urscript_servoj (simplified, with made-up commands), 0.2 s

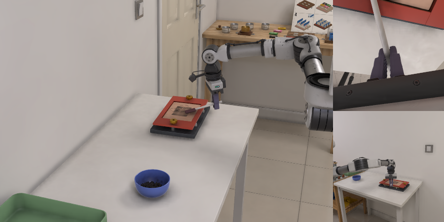R joints 82 107 -102 88 104 -86 -25, 655 -372 70, -12 -7 -99, 46 -89 0, 7. Torso joints 573. Base. Camera 276 1358 825, 30 -86 -41, -95 -33 0
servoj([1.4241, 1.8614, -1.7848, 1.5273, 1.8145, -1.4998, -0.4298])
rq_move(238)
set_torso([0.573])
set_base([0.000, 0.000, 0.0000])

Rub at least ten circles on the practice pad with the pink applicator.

servoj([1.3704, 1.8601, -1.7901, 1.5072, 1.8146, -1.5122, -0.3973])
rq_move(255)
